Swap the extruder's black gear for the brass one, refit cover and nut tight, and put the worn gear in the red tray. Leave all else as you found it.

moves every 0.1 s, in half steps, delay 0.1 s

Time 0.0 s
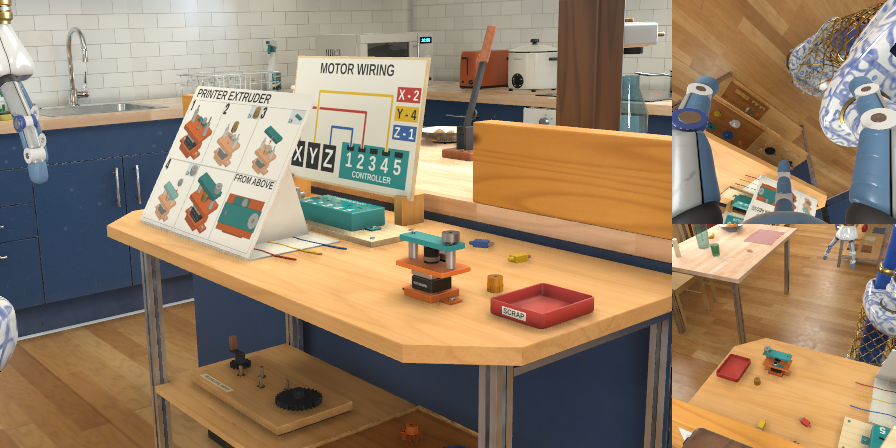C514 R407539485501600500426501567142t500418647i571541647m429541647e327478501

hold
B502497500
B506490500
B511479500
B517469500
B522461500
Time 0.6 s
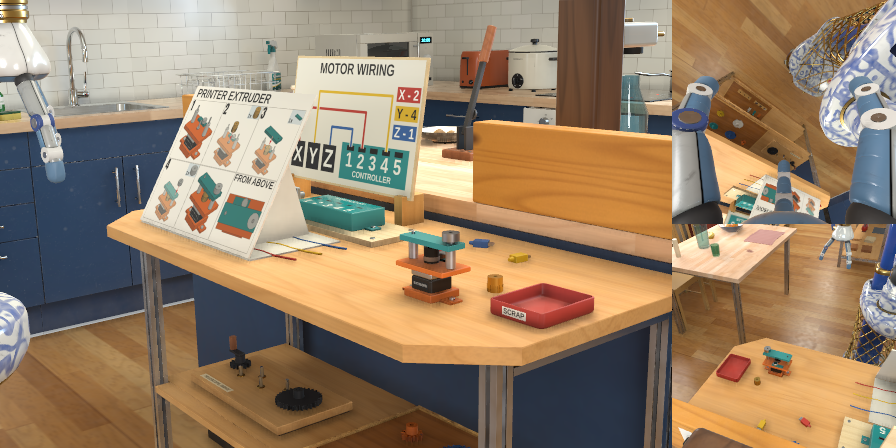C514 R416539483501600500426501567142t500418647i571541647m429541647e336478498

B526454500
B528448499
B530444499
B532443500
B532444500
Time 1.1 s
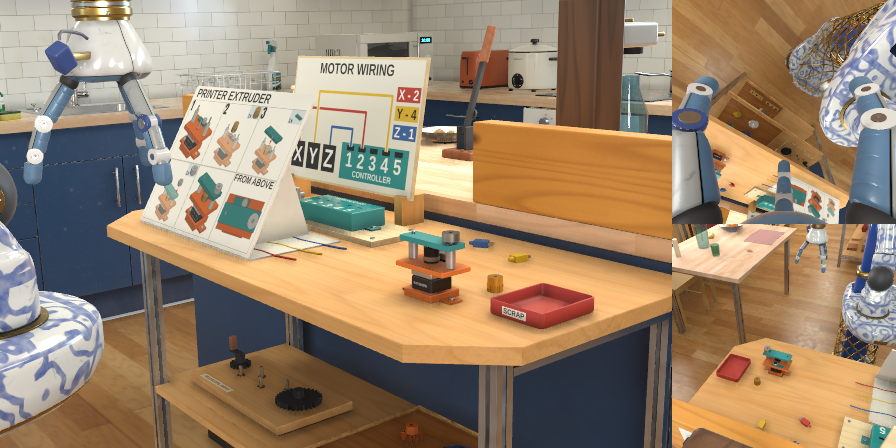C514 R447539476501600500426501567142t500418647i571541647m429541647e367478491

B530446500
B527451500
B523457500
B519465499
B514475499
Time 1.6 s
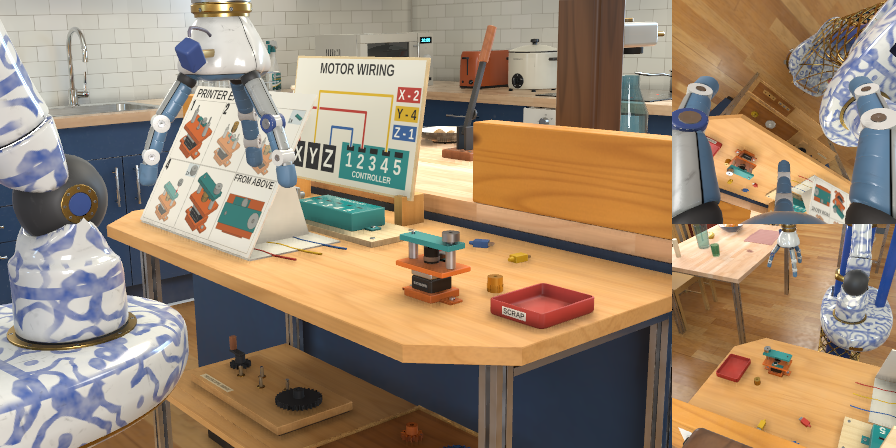C514 R476539469501600500426501567142t500418647i571541647m429541647e395478485

B509484500
hold
hold
hold
hold
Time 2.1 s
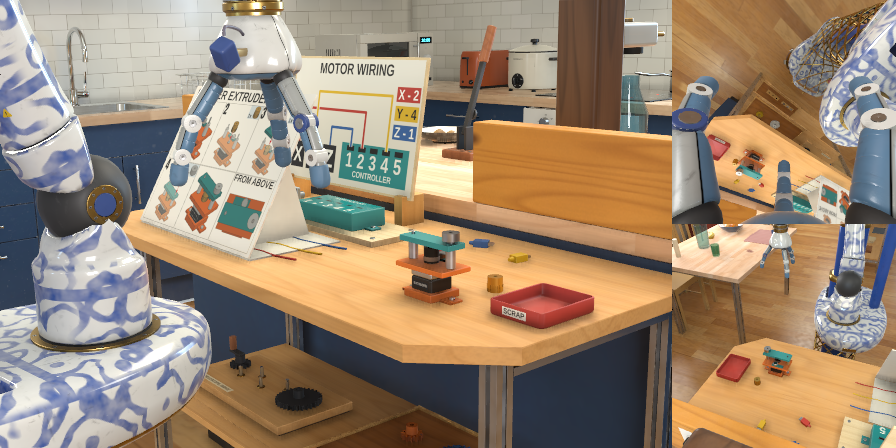C514 R479539468501600500426501567142t500418647i571541647m429541647e399478484

hold
hold
hold
hold
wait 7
R511502513500512500500t500504500i497498500m503498500
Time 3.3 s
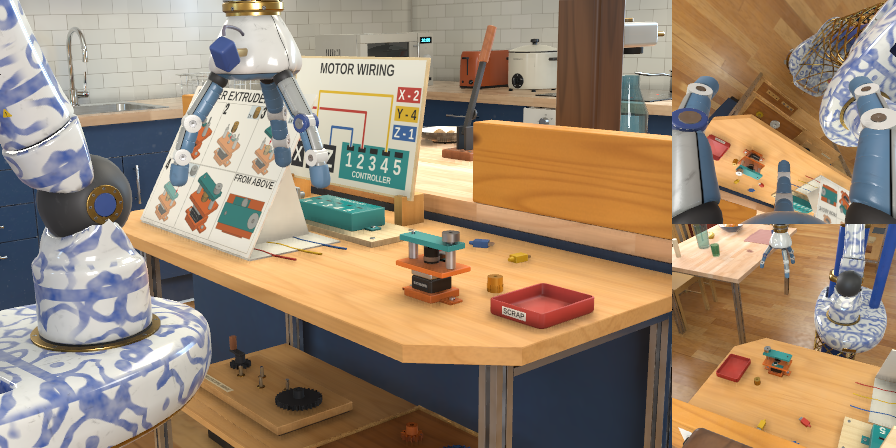C514 R480539468501600500426501567142t500418647i571541647m429541647e399478484

R522504528500528502500t500509500i492495500m508495500
R537508547500552502500t500512500i490494500m510494500
R548510560500572500500t500510500i491495500m509495500
R553512566500586500500t500507500i491495500m509495500
R553512566500592500500t500506500i491495500m509495500
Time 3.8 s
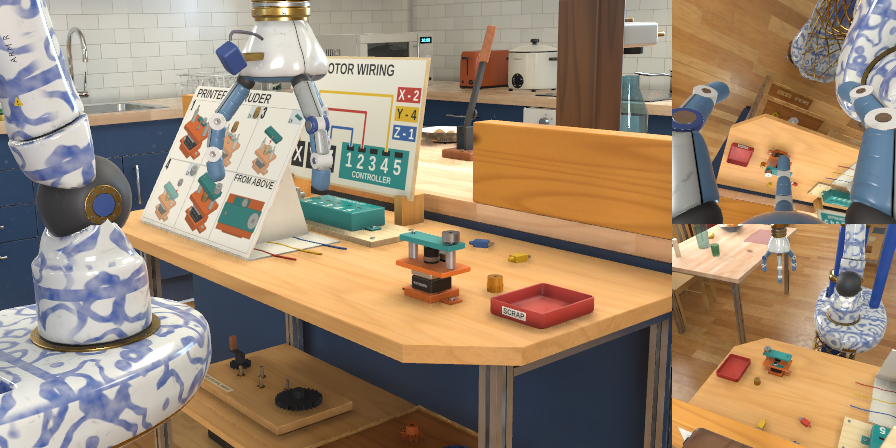C514 R488541479500600500462500593121t500431647i560534647m440534647e410472496

R549512564500596498500t500505500i491495500m509495500
R546510560500596498500t500506500i491495500m509495500
R546510558500596498500t500507500i491495500m509495500
R544510557500596500500t500508500i490495500m509494500
R542510555500596498500t500508499i490494499m510494499
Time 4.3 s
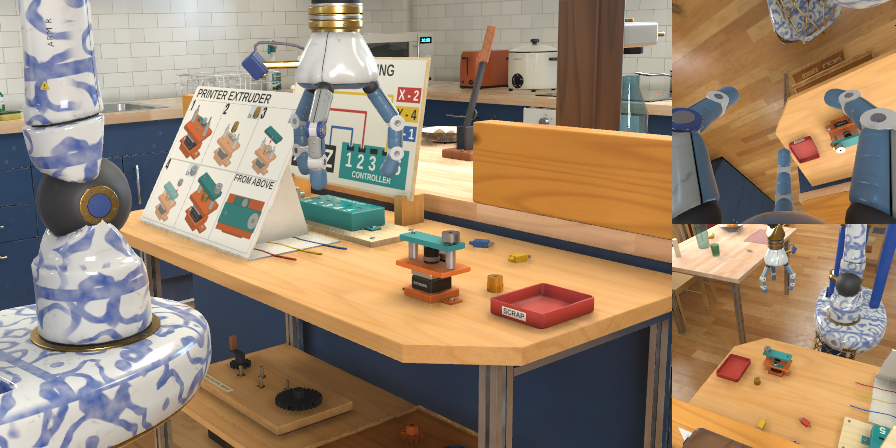C514 R501544496499600500550501587094t500441647i546527647m454527647e423470508

R542510551500596498500t500508499i490494495m510494495
R542508551500596498500t500508500i490494491m510494491
R542508553500596498500t500508500i489494487m511494487
R542510553500598498500t500511495i490494490m510494490
R540510553500598498500t500512491i497498494m504498494
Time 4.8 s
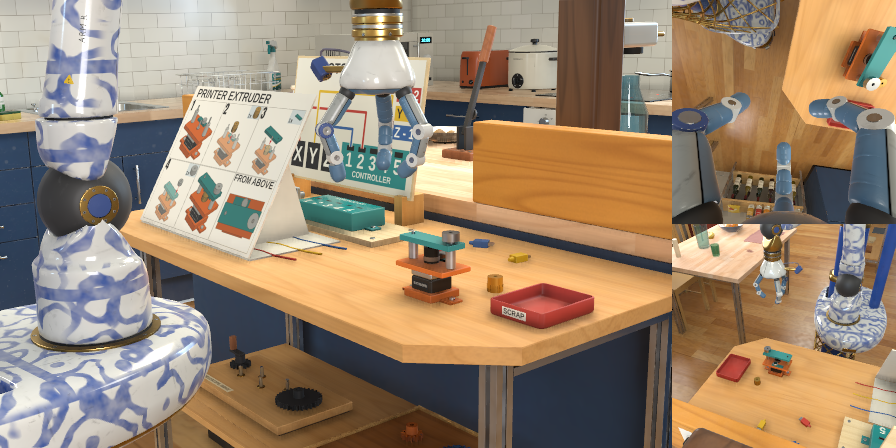C514 R513547511500600499599500514060t500454646i529517636m470517636e434471516

R542510555500596498500t500512488i497498498m503498498
R542510555500594498500t500512491m502499500
R544512556500596498500t500511497i491495496m509495496
R546514558500598498500t500496504i498499500m501499500
R546522560500596498500t500496500e544524556
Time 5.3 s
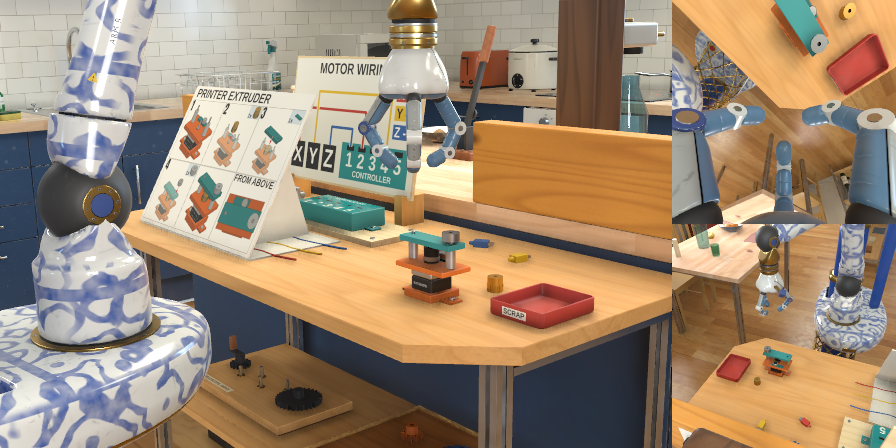C514 R524550526499600499572500430036t500472635i522513631m478513631e446475527

R546534558500594498500t500498497m497502502
R540548551500590498500t500504496i502501501
R533558541500580498500t500503499i499500500m501500500
R520554526500560496500t500509496i488493493m513493493
R507542511500538498500t500502499i501500500m499500500
